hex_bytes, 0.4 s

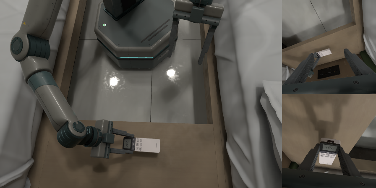R -99 775 81, 60 80 -4, 7 0 100, 53. L 109 536 335, -16 85 -50, 95 0 -30, 90. Camera 849, -6 93 36, 100 7 0

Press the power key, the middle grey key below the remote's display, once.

557A8870E6BA804650AB875D8008AA8008008004C0
